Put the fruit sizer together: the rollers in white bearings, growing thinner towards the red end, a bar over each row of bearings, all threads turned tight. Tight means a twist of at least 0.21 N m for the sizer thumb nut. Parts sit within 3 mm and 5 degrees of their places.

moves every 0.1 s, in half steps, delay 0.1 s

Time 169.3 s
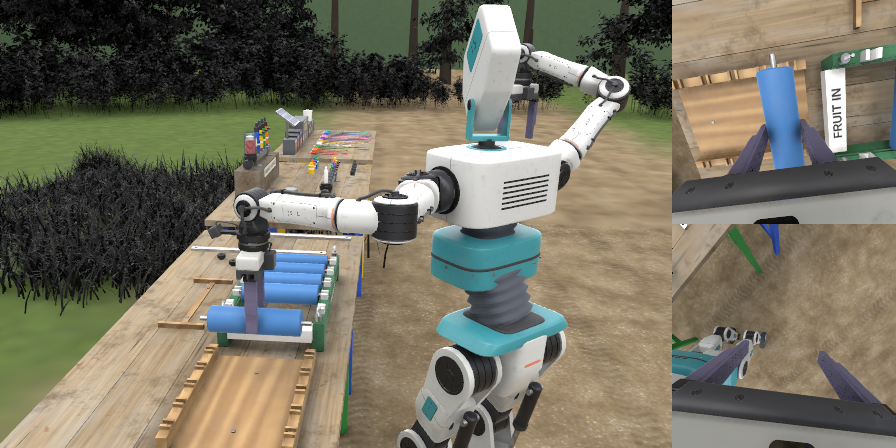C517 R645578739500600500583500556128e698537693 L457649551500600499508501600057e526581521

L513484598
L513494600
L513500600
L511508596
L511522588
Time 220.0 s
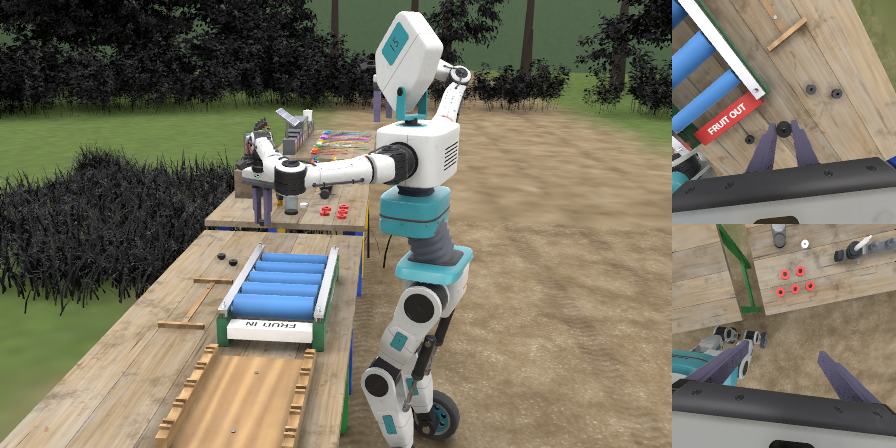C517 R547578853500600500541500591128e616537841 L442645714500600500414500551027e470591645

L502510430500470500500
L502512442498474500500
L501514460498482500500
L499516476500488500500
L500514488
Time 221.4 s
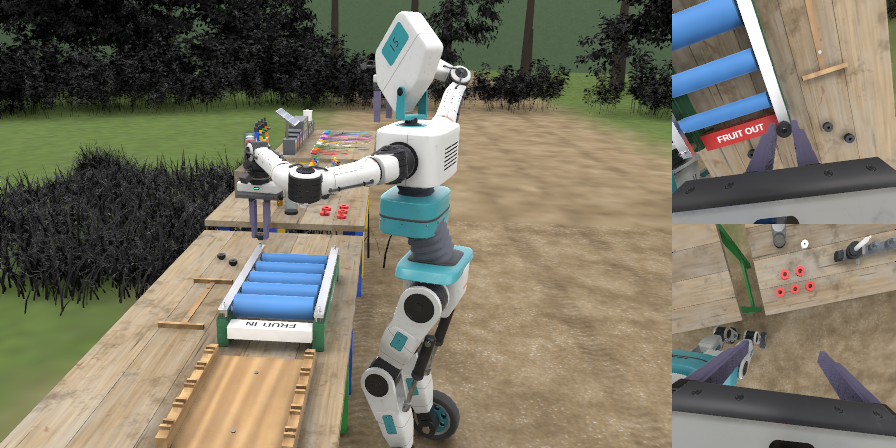C517 R547578853500600500541500591128e616537841 L442650694500600500403500524027e480592630

L500510498
L500512498
L500512498
L500512500
L500510500
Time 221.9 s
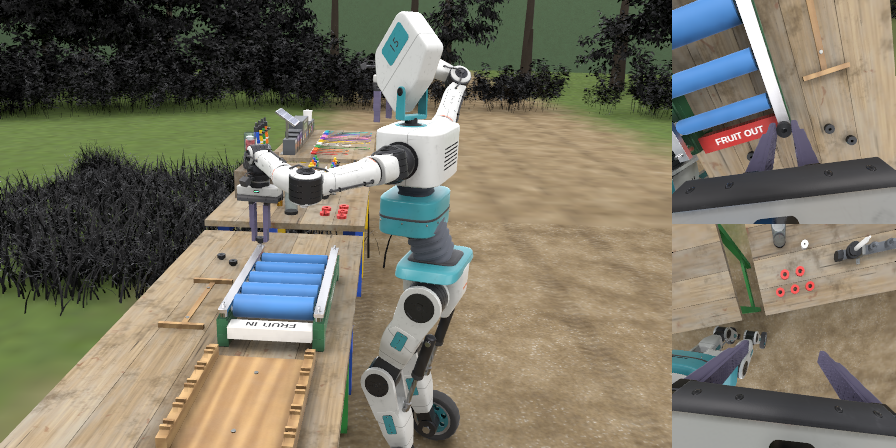C517 R547578853500600500541500591128e616537841 L442652694500600500403500524027e480593630

L500510500
L502506500500500498500
hold
hold
L502504500500524498500
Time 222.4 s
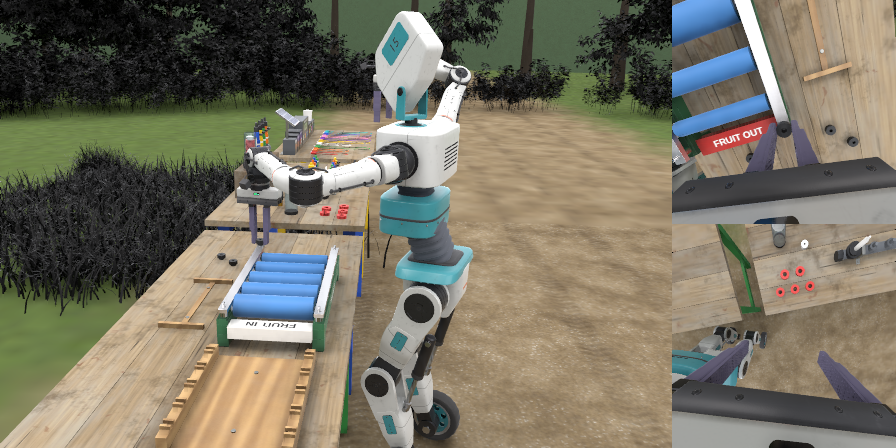C517 R547578853500600500541500591128e616537841 L442654694500600500403500524027e480594630

L502504500500554498500
L502504500500578498500e498494502
L502504500500596498500
L502504500500604498500
L502504500500604498500
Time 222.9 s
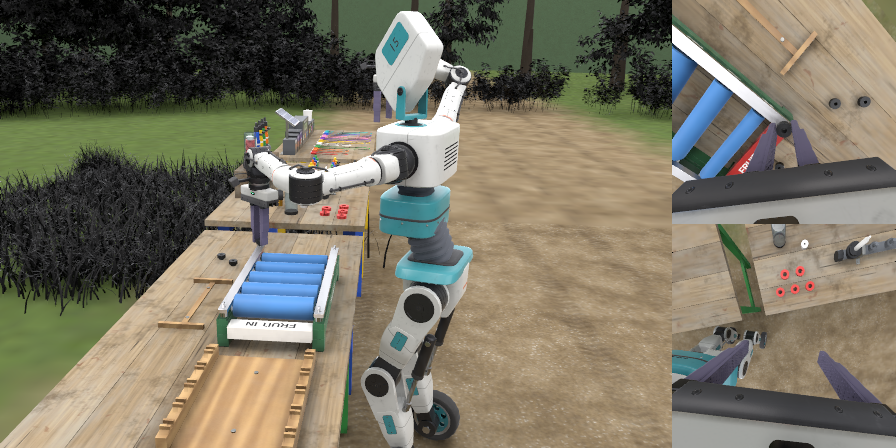C517 R547578853500600500541500591128e616537841 L442654694500600500437500578027e480593630

L502504500500604498500
L502504500500606498500
L502504498500606500500e500496500
L502504498500606500500
L502504498500606498500
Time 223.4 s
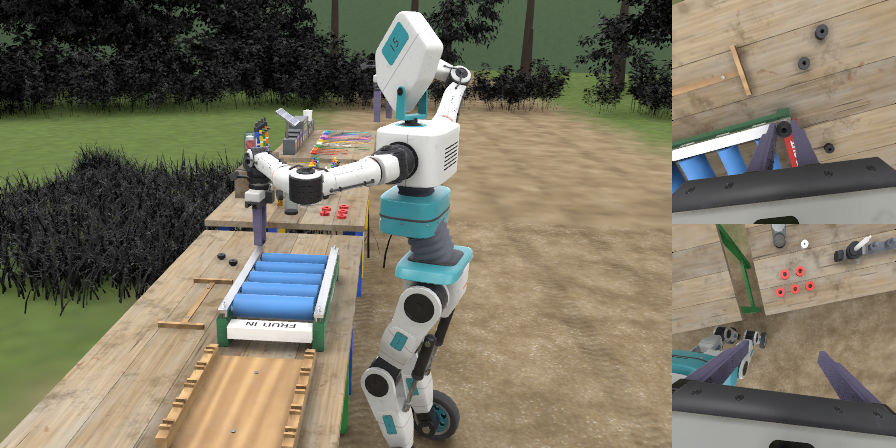C517 R547578853500600500541500591128e616537841 L442654694500600501521500598027e481593629

L502504498500604500500
L502504498500604500500
L502504498498606500500
L502504498498606500500e498494502
L502504498500604500500
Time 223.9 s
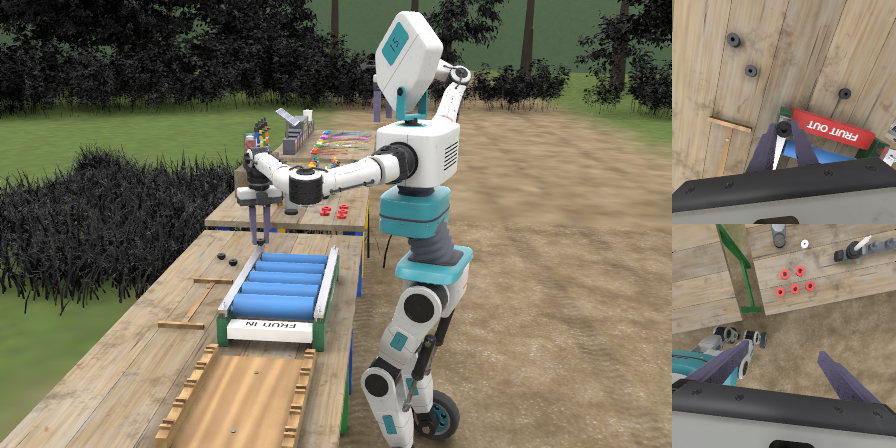C517 R547578853500600500541500591128e616537841 L442654694500600501593500536027e480593630

L500504496500604500500
L500504496498606500500
L500504496500606500500
L500504498500604500500
L500504498500604502500e500498500
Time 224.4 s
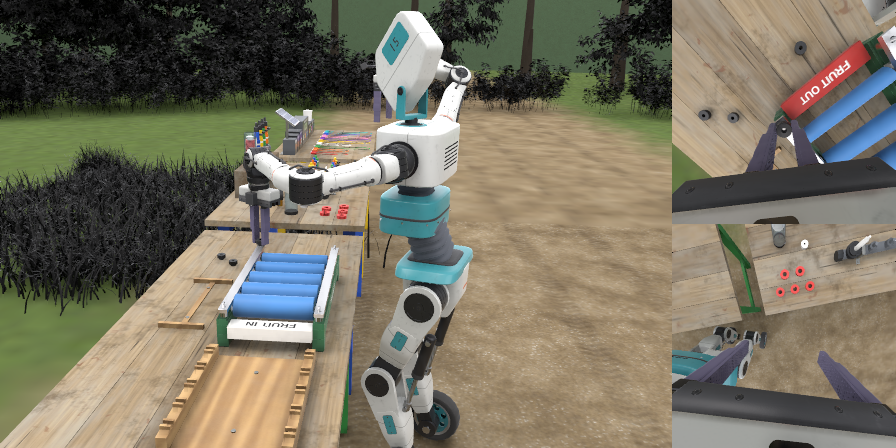C517 R547578853500600500541500591128e616537842 L442654694501600501574500433027e480593630

L500504498500604502500
L500504498500604500500
L500504498500606500500
L500504498500606500500e502492496
L500504498500602500500
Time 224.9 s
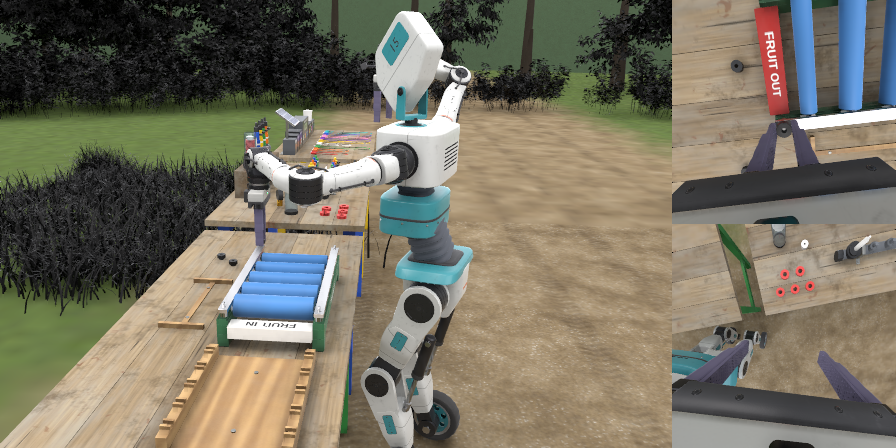C517 R547578853500600500541500591128e616537841 L442654694500600500485500401027e480593630

L500504498502586500500
L500504500502566500500
L500504500500536500500
L500504500500512500500
hold
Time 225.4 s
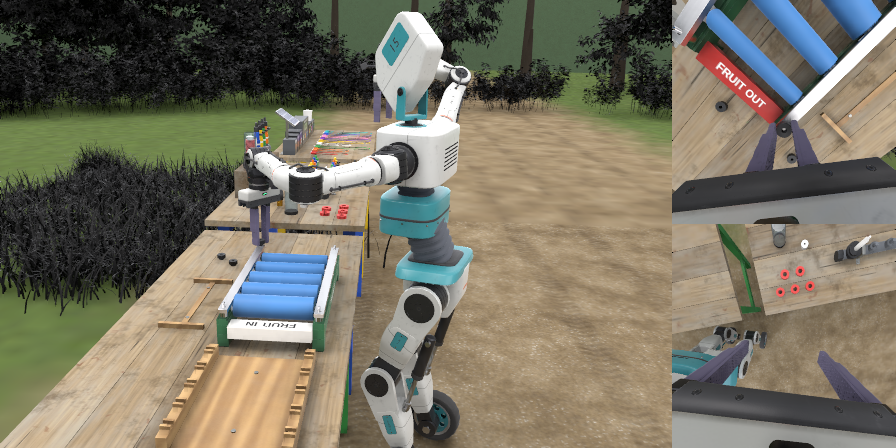C517 R547578853500600500541500591128e616537841 L442654694500600500432500427027e480592630

hold
L500500500
hold
hold
hold
L500500500500500500510
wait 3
L500500500500490500500
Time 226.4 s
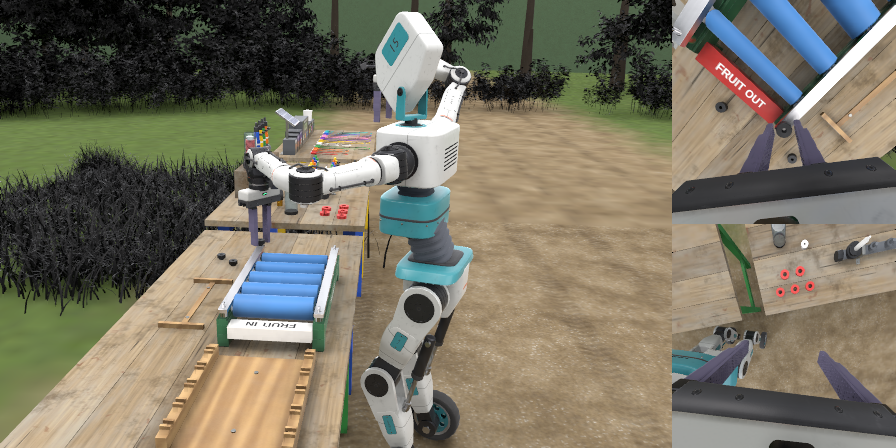C517 R547578853500600500541500591128e616537841 L442654694500600500432500427037e480592630

L498502500500466500500
L498504502500438500500
L498502502500414500500
L500500500500398500500
L500500500500392500500
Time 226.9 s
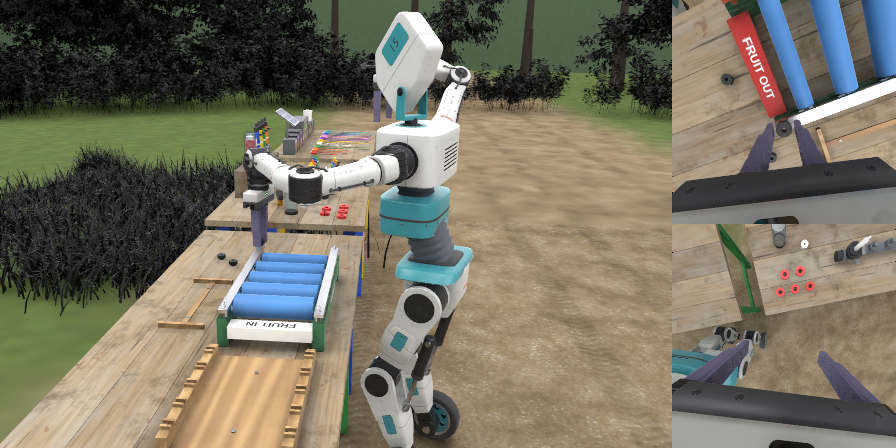C517 R547578853500600500541500591128e616537841 L442655694500600500479500402037e480593630

L500500500500390500500e500498500
L500500500500390500500
L500500500500392500500
L500500500498392500500
L500500500498392500500e500496498
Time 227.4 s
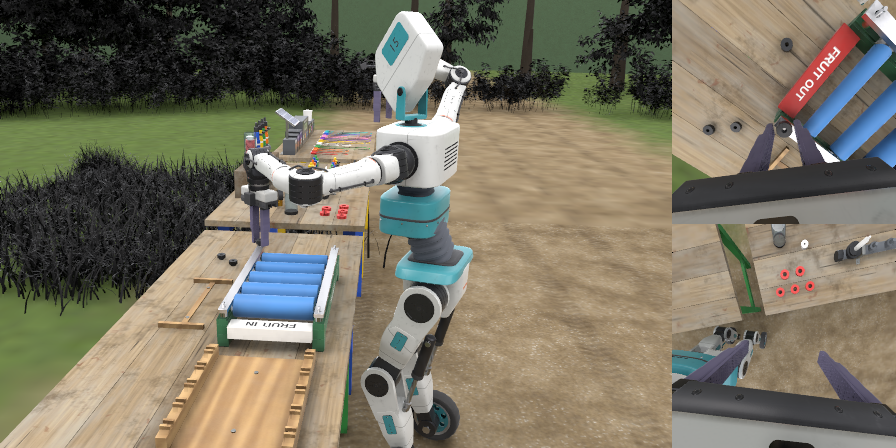C517 R547578853500600500541500591128e616537841 L442655694500600500574500433037e480593630

L500500500500390500500
L500500500500390500500
L500500500500392500500
L500500500500392500500
L500500500500390500500e500498500
